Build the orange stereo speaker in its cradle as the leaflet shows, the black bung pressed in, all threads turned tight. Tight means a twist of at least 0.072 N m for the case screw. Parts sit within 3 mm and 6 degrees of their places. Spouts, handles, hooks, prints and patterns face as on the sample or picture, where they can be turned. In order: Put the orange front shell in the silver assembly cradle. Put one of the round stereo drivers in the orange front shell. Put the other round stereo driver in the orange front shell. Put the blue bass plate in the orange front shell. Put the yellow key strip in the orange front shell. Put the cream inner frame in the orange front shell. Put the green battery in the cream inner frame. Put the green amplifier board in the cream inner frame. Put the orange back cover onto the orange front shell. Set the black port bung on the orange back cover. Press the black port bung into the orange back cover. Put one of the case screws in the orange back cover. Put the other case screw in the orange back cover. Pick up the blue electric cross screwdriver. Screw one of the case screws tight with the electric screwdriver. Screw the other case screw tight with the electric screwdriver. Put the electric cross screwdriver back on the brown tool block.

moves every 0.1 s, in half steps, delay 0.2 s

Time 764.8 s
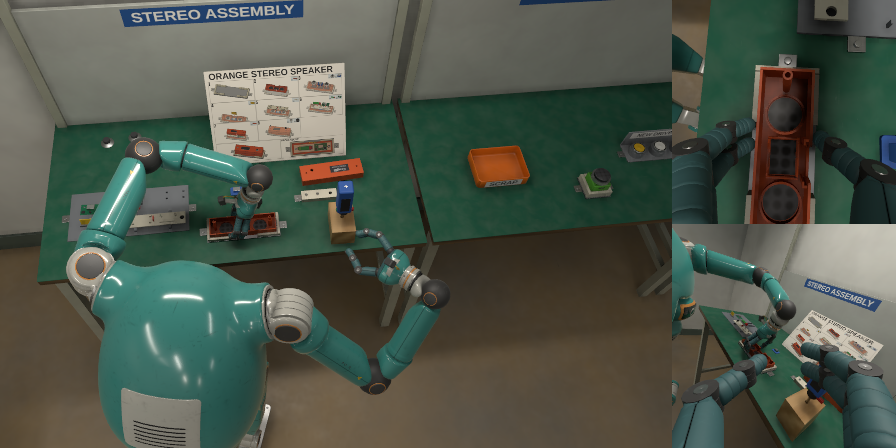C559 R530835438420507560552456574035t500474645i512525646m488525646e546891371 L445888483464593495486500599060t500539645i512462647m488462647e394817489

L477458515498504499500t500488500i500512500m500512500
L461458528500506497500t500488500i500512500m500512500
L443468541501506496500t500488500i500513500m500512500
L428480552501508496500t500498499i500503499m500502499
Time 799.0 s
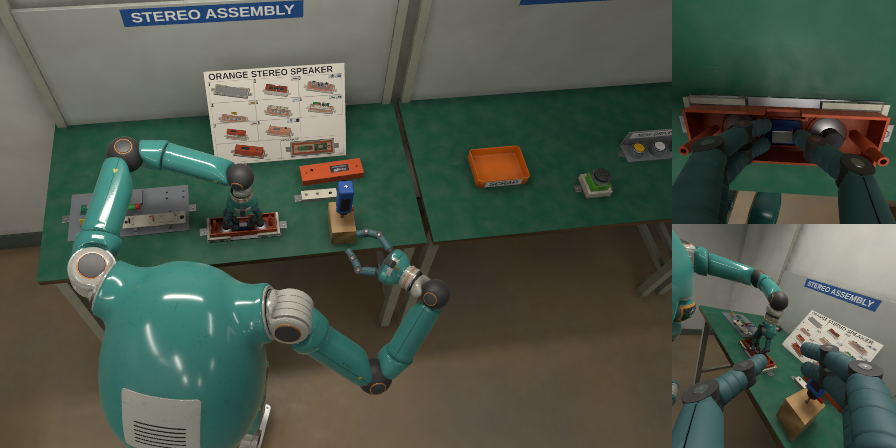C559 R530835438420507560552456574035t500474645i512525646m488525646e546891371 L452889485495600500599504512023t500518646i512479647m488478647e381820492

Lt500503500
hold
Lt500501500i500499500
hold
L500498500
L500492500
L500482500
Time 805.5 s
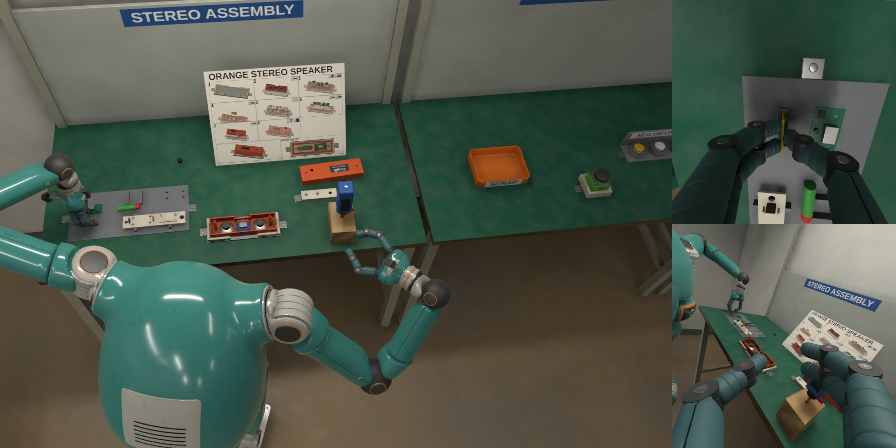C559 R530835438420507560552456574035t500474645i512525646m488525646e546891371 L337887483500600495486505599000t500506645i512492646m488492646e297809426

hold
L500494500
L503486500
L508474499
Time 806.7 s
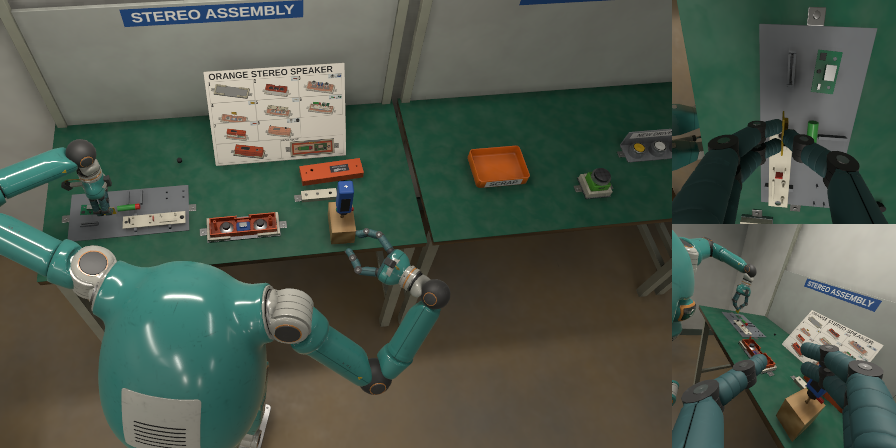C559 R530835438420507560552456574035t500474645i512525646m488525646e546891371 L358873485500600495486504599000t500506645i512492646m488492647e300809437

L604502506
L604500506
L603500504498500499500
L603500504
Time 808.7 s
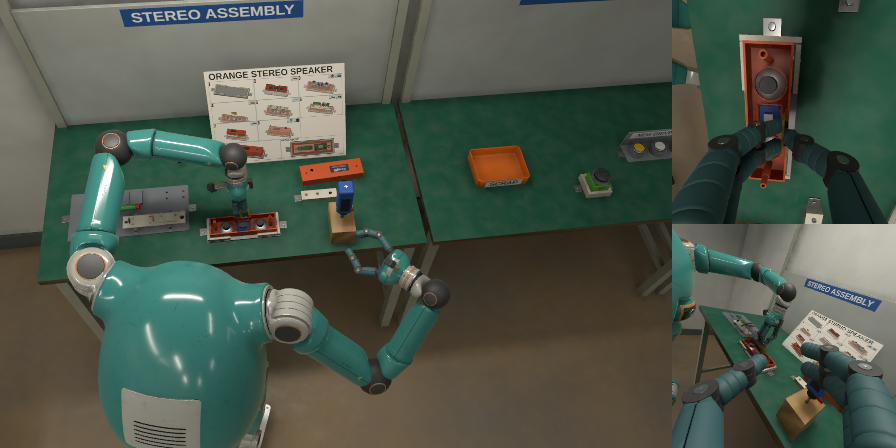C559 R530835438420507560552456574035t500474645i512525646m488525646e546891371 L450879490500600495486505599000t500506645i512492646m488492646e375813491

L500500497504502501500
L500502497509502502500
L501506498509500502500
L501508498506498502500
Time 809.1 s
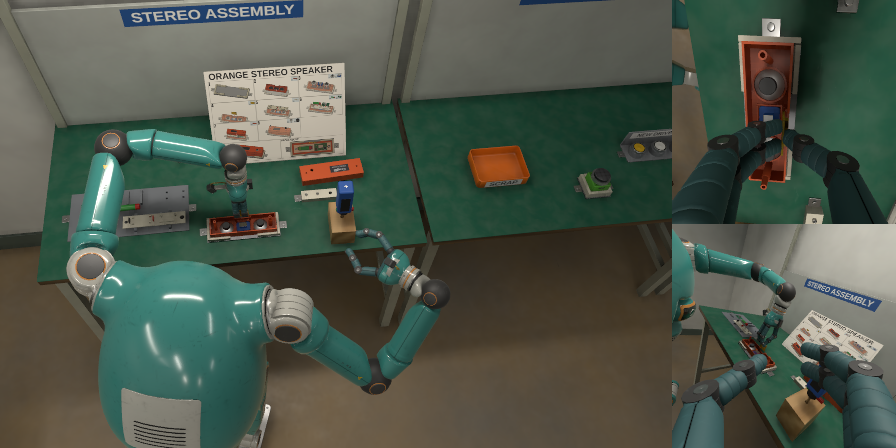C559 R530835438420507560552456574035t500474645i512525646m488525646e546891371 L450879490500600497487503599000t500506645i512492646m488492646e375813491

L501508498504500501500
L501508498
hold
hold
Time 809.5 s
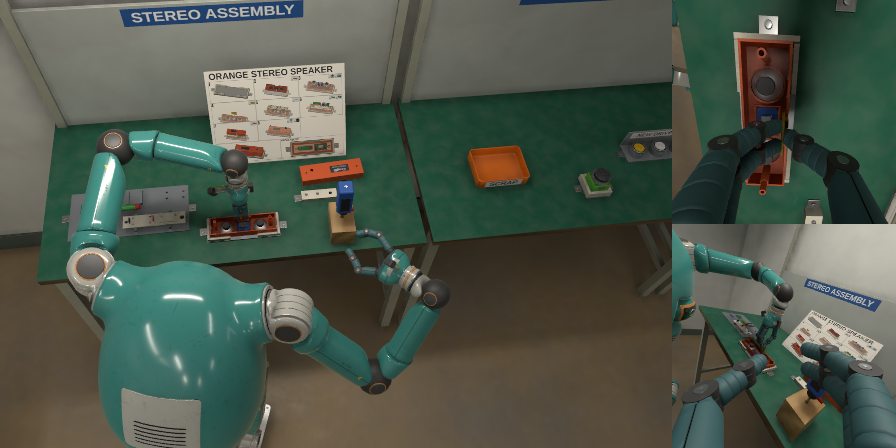C559 R530835438420507560552456574035t500474645i512525646m488525646e546891371 L450881490499600502487498599000t500506645i512492646m488492646e377812490

hold
L500500503
hold
L500500503502500501500
L500500503
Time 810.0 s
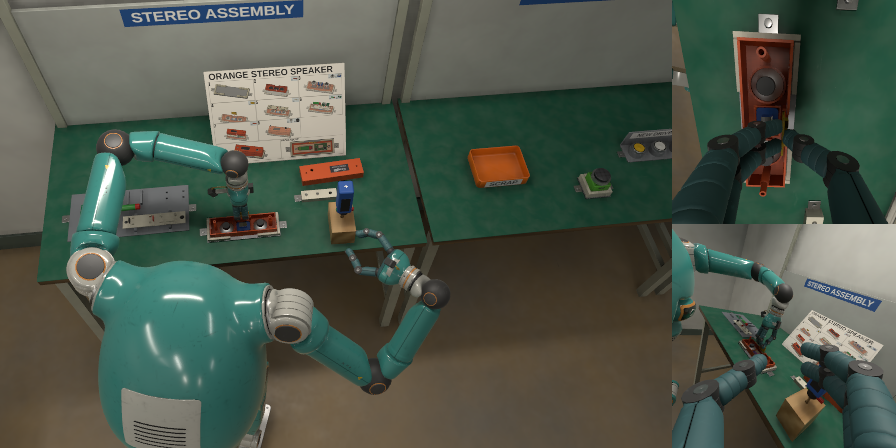C559 R530835438420507560552456574035t500474645i512525646m488525646e546891371 L450881490499600502487498599000t500506645i512492646m488492646e377812491

hold
L500502500
L500504500
L500506500
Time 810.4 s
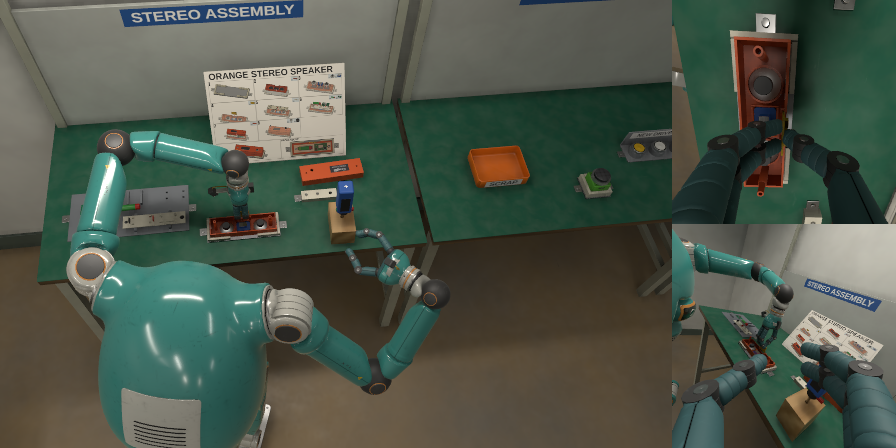C559 R530835438420507560552456574035t500474645i512525646m488525646e546891371 L450881491498600502487497599000t500506645i512492646m488492646e377812490

L500506500
hold
hold
hold
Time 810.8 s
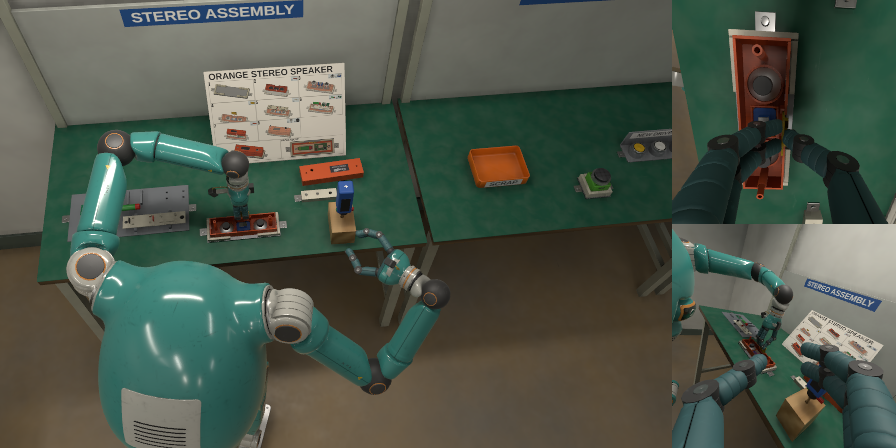C559 R530835438420507560552456574035t500474645i512525646m488525646e546891371 L450882491498600503487497599000t500506645i512492646m488492646e377813491

L500504500
L500510500500500497500
L498514499
L498516499
L500512500
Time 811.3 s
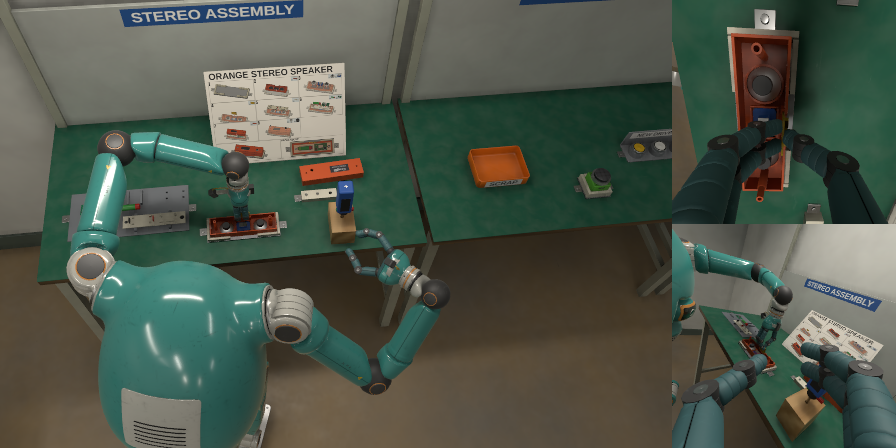C559 R530835438420507560552456574035t500474645i512525646m488525646e546891371 L450883491499600502487497599000t500506645i512492646m488492646e377814491

L500508500
hold
Lt500489495
hold
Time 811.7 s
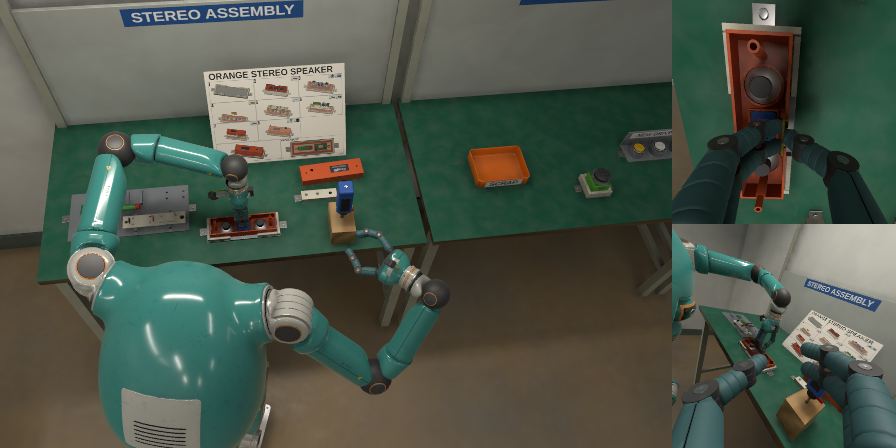C559 R530835438420507560552456574035t500474645i512525646m488525646e546891371 L450886490500600502487498599000t500506645i512492646m488492646e377815491

hold
Lt500494498i500505498m500506498
Lt500499500i500501500m500501500
Lt500501500i500498500m500498500
Lt500503500i500497500m500497500
Lt500504499i500496499m500496499
Li500497500m500497500
Li500499500m500499500
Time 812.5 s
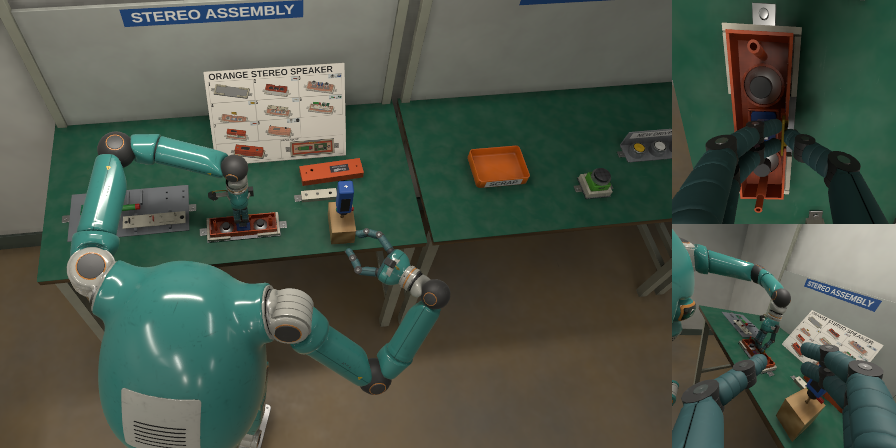C559 R530835438420507560552456574035t500474645i512525646m488525646e546891371 L450886490500600502487498599001t500508646i512490646m488490647e377815491

Lt500503500
hold
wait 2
L502490501
L500478500
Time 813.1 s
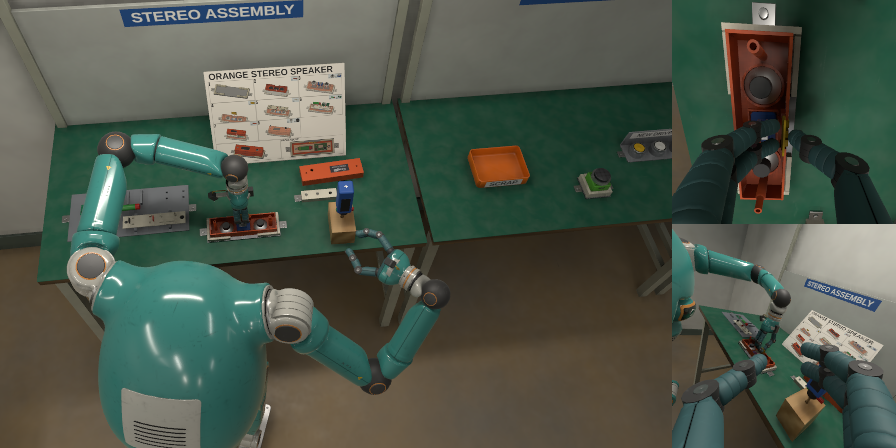C559 R530835438420507560552456574035t500474645i512525646m488525646e546891371 L450886490500600502487498599008t500513645i512488646m488488646e377815491

L500464500
L500454500
L500458500
L500472500
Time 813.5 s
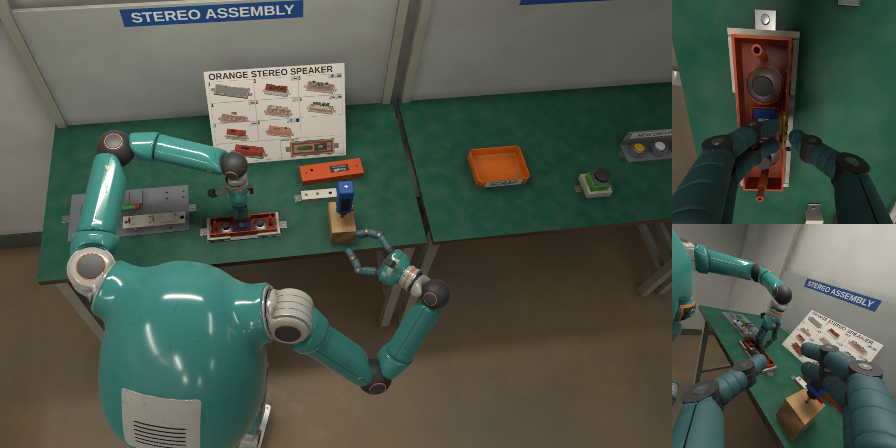C559 R530835438420507560552456574035t500474645i512525646m488525646e546891371 L450882490500600502487498599009t500514645i512488646m488488646e376813491

L500488500
hold
hold
Lt500503501i500497501m500497501
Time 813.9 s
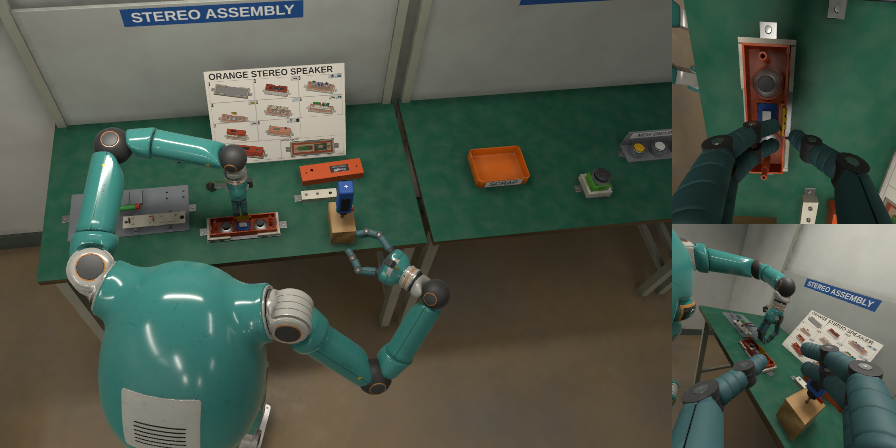C559 R530835438420507560552456574035t500474645i512525646m488525646e546891371 L450875490500600502487497599009t500514645i512488646m488488646e376810490

Lt500518506i500482506m500482505
Lt500538506i500460506m500461505
Lt500548501i500449500m500452500
Lt500542495i500456494m500456495
Lt500527494i500474494
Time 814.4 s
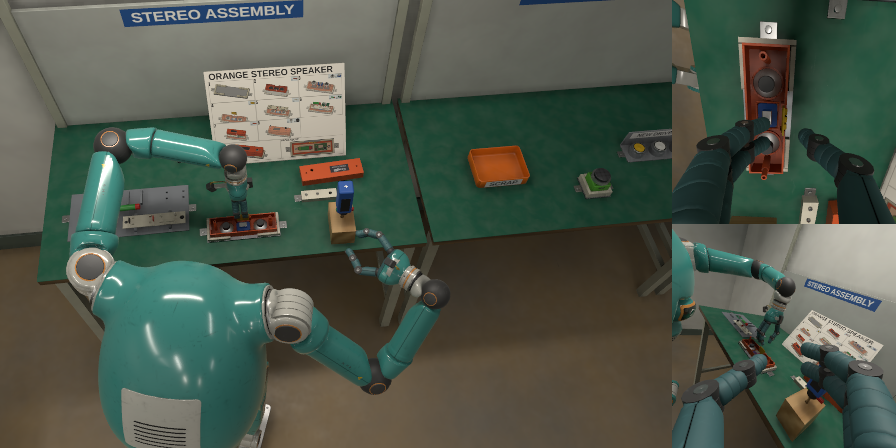C559 R530835438420507560552456574035t500474645i512525646m488525646e546891371 L450875490500600502487498599044t500531651i512470652m488470652e376810490

hold
hold
hold
L490500500t500492500i500508500m500508500
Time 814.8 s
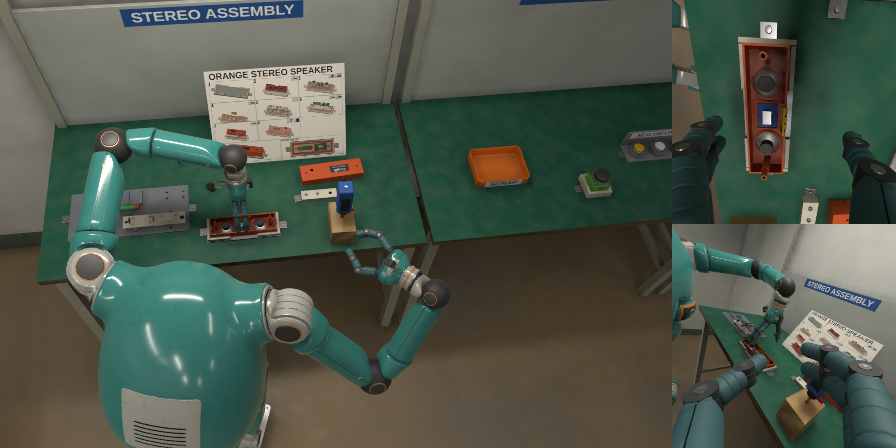C559 R530835438420507560552456574035t500474645i512525646m488525646e546891371 L450875490500600502487498599126t500574646i512427647m488428647e376810490

L473502498t500488500i500512500m500512500
L449504499i500511499m500511499
L427504497t500492499i500510499m500510499e431496495
L409504495t500494499i500511499m500511499e411494489
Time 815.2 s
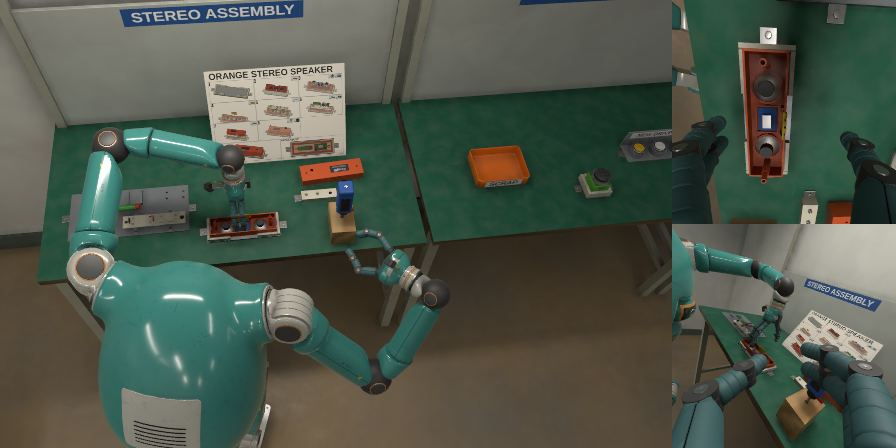C559 R530835438420507560552456574035t500474645i512525646m488525646e546891371 L448876490500600502487498599116t500567647i512434647m488435647e373810490

L396504494499500502500t500494499i500512500m500512500e397492480
L391502493t500494500i500513500m500513499
L393500495t500493500i500513494m500513493
L393500495t500492500i500512489m500513488
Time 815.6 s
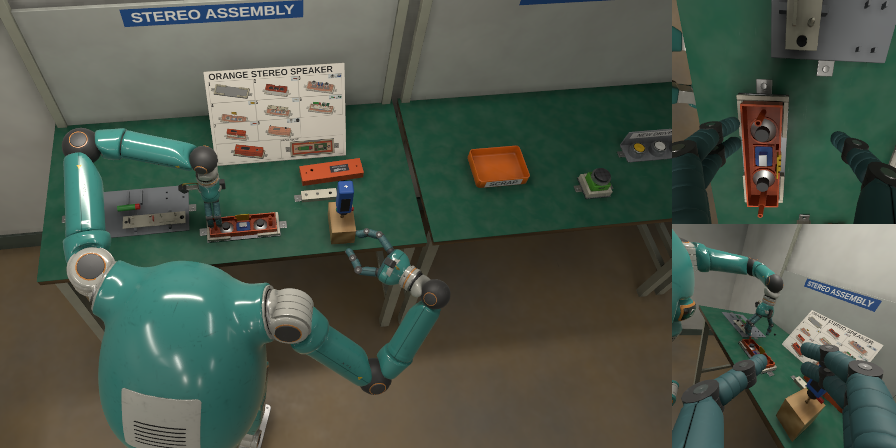C559 R530835438420507560552456574035t500474645i512525646m488525646e546891371 L428876489500600502487498599093t500558646i512448646m488448646e354809487

L393500495497500500500t500491500i500512486m500511487
L393502495t500491496i500504493m500504493
L394504496t500490492i500503494m500503495
L403514495t500490489m500501498e421500430
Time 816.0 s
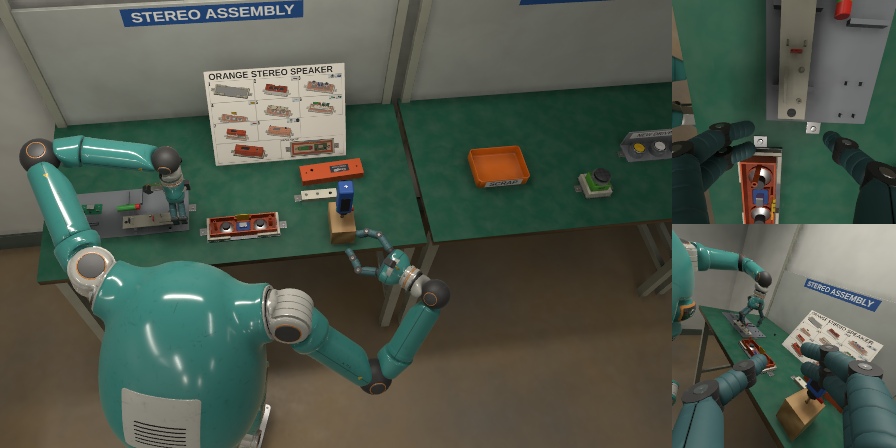C559 R530835438420507560552456574035t500474645i512525646m488525646e546891371 L405877487500600501487499599066t500549646i512465636m488466635e331809477

L413524496e435502434
L434534498t500497495e457504452
L456536497t500498495e471510469
L478528498t500497496
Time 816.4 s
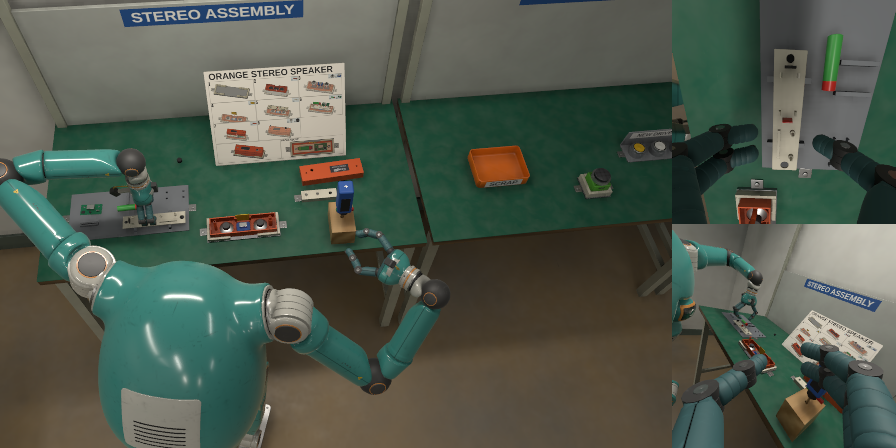C559 R530835438420507560552456574035t500474645i512525646m488525646e546891371 L383879486500600501487499599051t500536635i512468630m488468631e313810461

L493518499t500499501i500502500m500502499
Lt500500502i500500501m500500499
Lt500499500i500501500m500501500
Lt500499497i500499500m500499500
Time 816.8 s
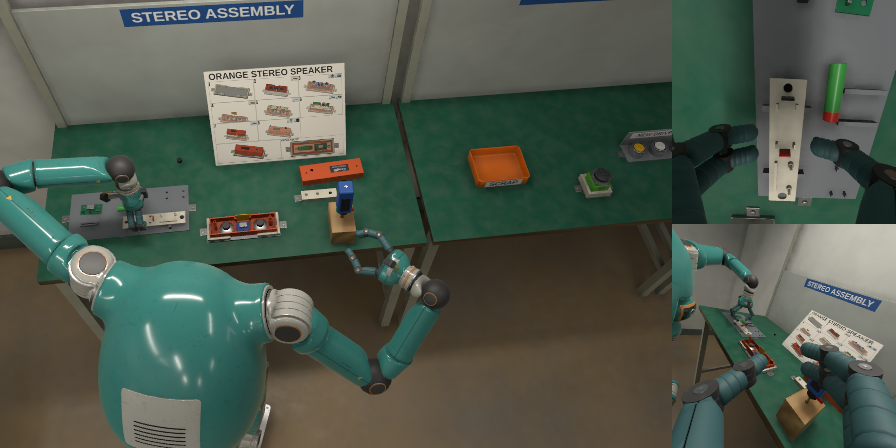C559 R530835438420507560552456574035t500474645i512525646m488525646e546891371 L377886485499600501487499599048t500534631i512469630m488469631e309812457

L499500502
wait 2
L500502500
L502506501
L502514501
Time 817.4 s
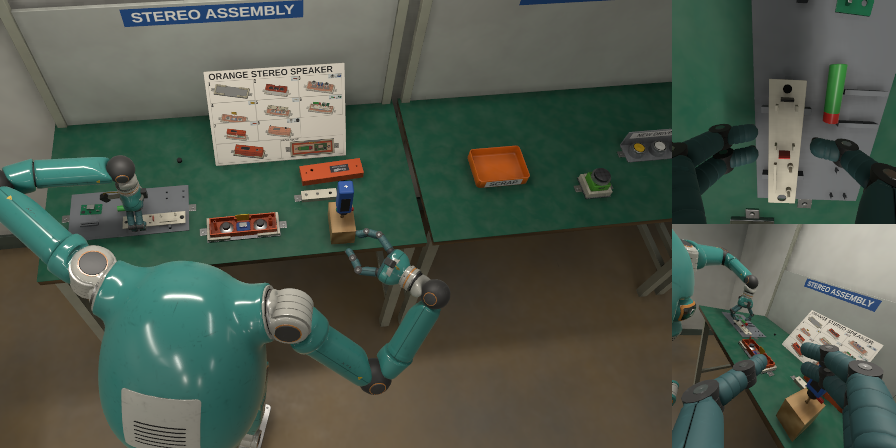C559 R530835438420507560552456574035t500474645i512525646m488525646e546891371 L377886486499600501487499599048t500533629i512468631m488468630e309812457

L502520501498500499500
L500524500
L500524500
L500518500
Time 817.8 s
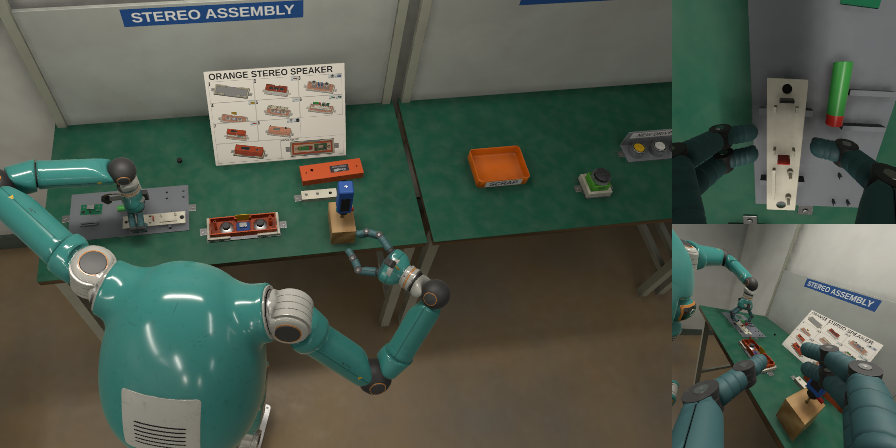C559 R530835438420507560552456574035t500474645i512525646m488525646e546891371 L377889486500600500487500599048t500533629i512468631m488468630e310813458

L500510500
L500504500
L500502500
Lt500497500i500504500m500504500
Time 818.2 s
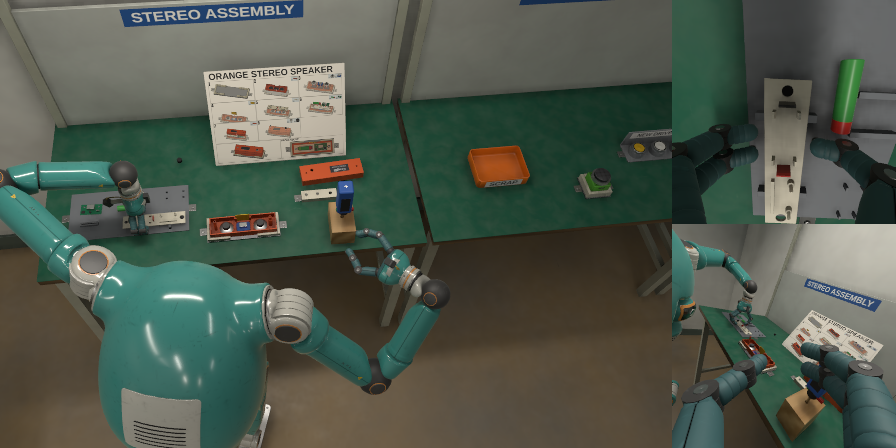C559 R530835438420507560552456574035t500474645i512525646m488525646e546891371 L377893486500600500487500599048t500533629i512468631m488468630e310814459

Lt500496500i500505500m500505500
Li500505500
Lt500494500i500505500m500505500
Li500505500m500505500
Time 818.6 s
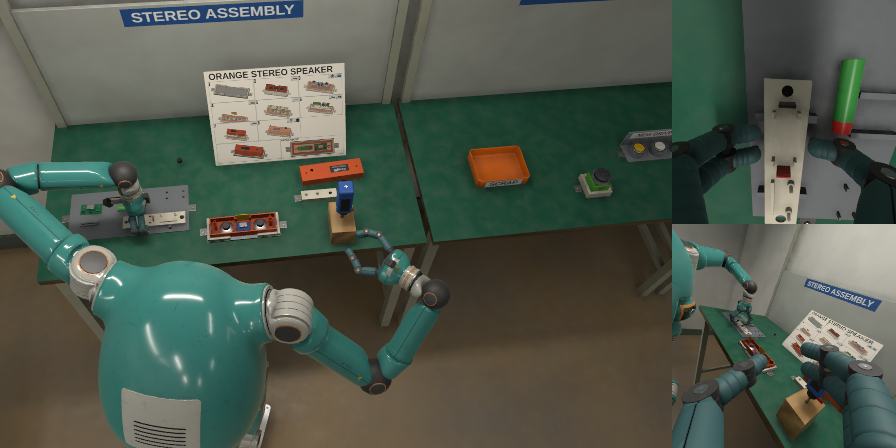C559 R530835438420507560552456574035t500474645i512525646m488525646e546891371 L377893486500600500487500599041t500530629i512472631m488472630e310814459

Li500505500m500505500
Lt500502500i500501500m500500501
Lt500500499i500502499m500501499
Lt500497498i500503499m500502499
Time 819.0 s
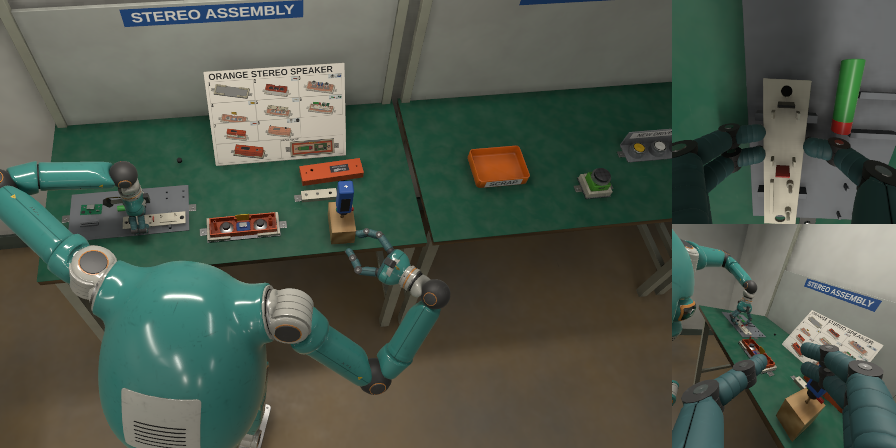C559 R530835438420507560552456574035t500474645i512525646m488525646e546891371 L377893486500600500487500599034t500527630i512475631m488475631e310814459

Lt500494498i500505498m500505498
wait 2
L500494500
L501488498
L508474499
L518462500
L538458498
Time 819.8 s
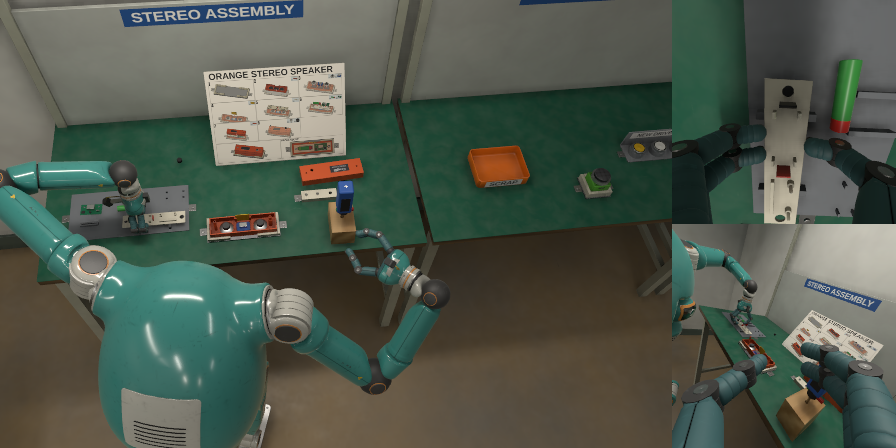C559 R530835438420507560552456574035t500474645i512525646m488525646e546891371 L377892486500600500487500599034t500527630i512476631m488476630e310814459

L559460497e541484542
L579472495e561486558
L592484495
L599494493
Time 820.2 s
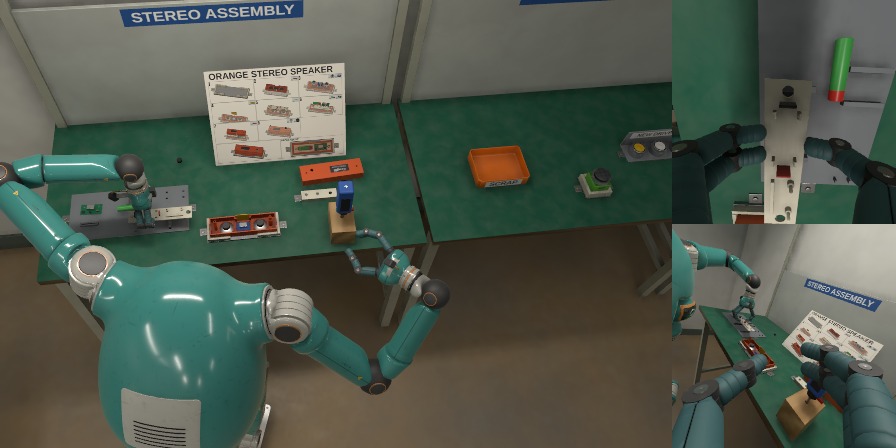C559 R530835438420507560552456574035t500474645i512525646m488525646e546891371 L385883485500600500487500599034t500527630i512476631m488476630e315811464

L600498495500500500500
L602498493
L602496493e600494546
L600492495
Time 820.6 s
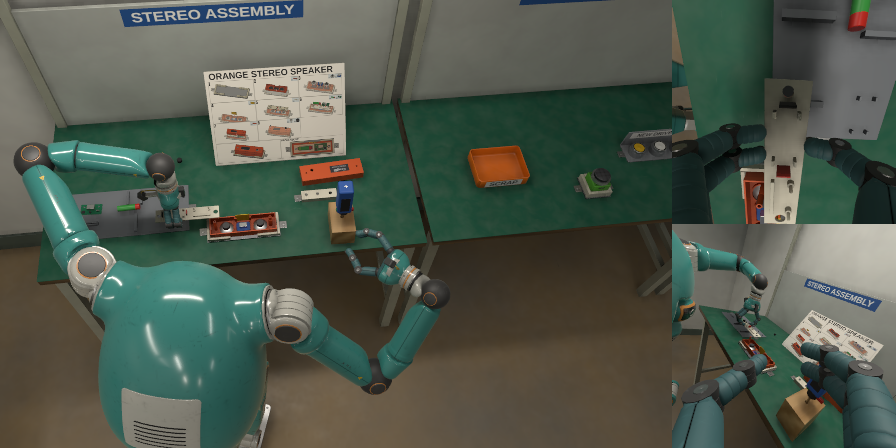C559 R530835438420507560552456574035t500474645i512525646m488525646e546891371 L406881485499600500487500599034t500527630i512476631m488476630e333811479

L598490495
L593492494
L582496495
L561504496
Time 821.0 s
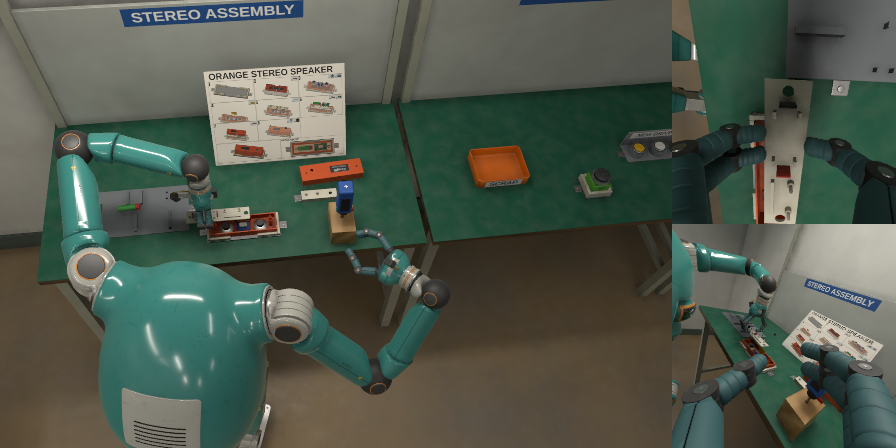C559 R530835438420507560552456574035t500474645i512525646m488525646e546891371 L429879483499600500487500599034t500527630i512476631m488476630e355810488

L540510499
L518512500
L506510499
L500506500
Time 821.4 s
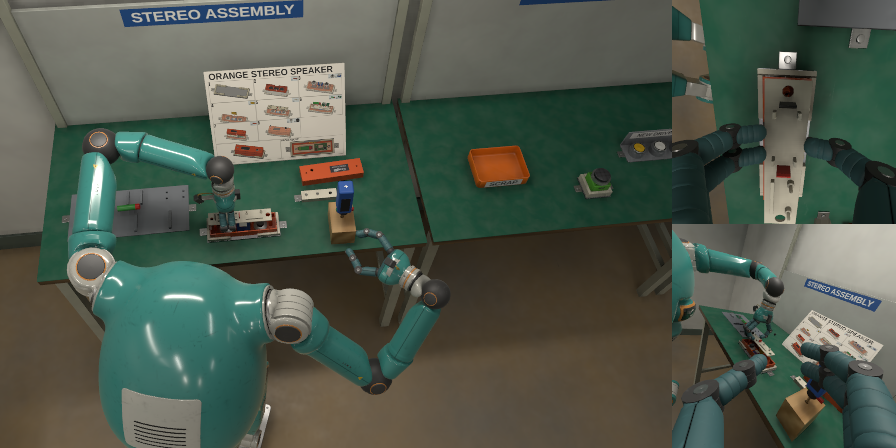C559 R530835438420507560552456574035t500474645i512525646m488525646e546891371 L443880483499600500487500599034t500527630i512476631m488476630e369811490

hold
hold
hold
hold
L500502500501500498500
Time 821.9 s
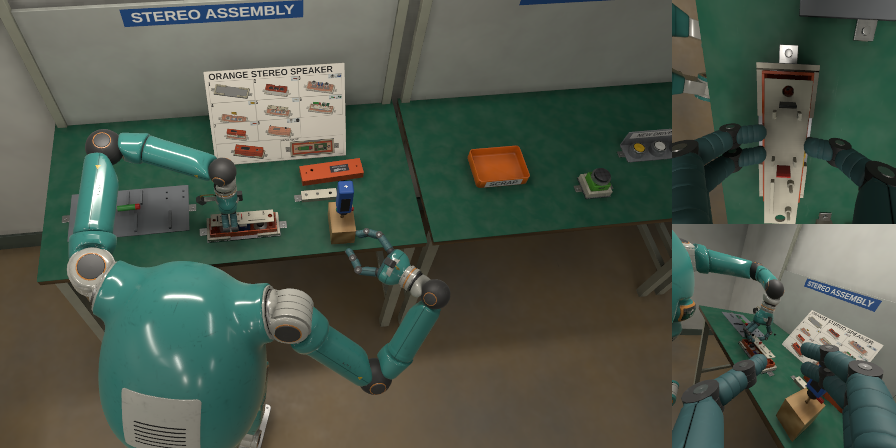C559 R530835438420507560552456574035t500474645i512525646m488525646e546891371 L443881483500600500487500599034t500527630i512476631m488476630e370812490

L500504500
L497508500503498500500
L500508500
L500508500500500500500
L500506500
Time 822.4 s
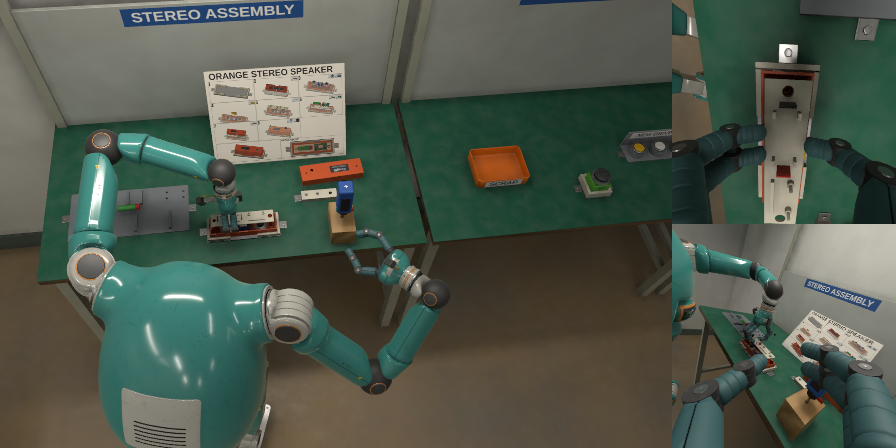C559 R530835438420507560552456574035t500474645i512525646m488525646e546891371 L443882483500600502486498599034t500527630i512476631m488476630e369813491

L500504500
L500502500
hold
hold
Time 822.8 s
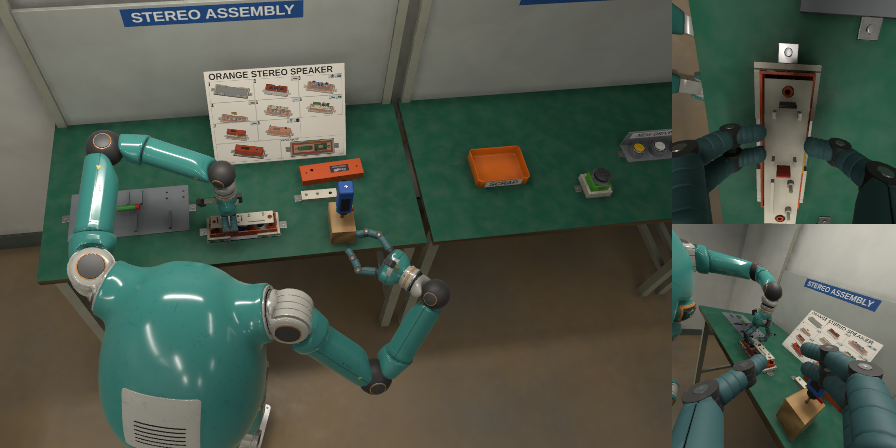C559 R530835438420507560552456574035t500474645i512525646m488525646e546891371 L443884483500600502486498599034t500527630i512476631m488476630e370813491

L500500500
L500502500
L501506498
L501510498
L500514500
L500516500
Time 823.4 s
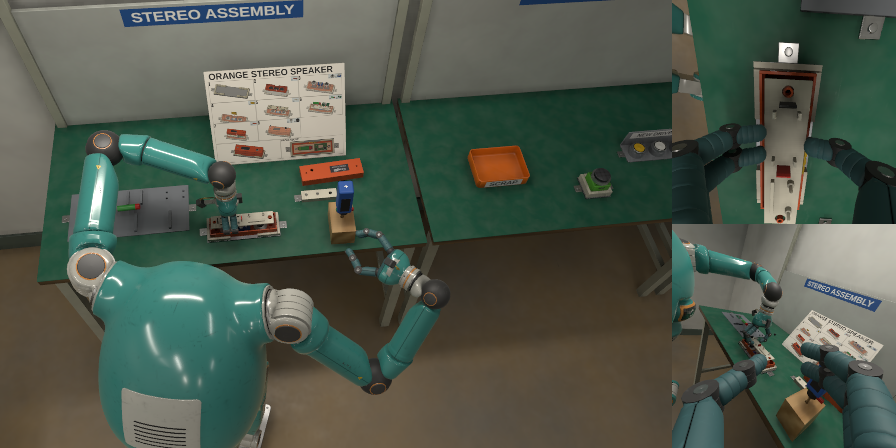C559 R530835438420507560552456574035t500474645i512525646m488525646e546891371 L443884483500600502486498599034t500527630i512476631m488476630e370814491

L500516500
L500514500
L500510500
Le503498500
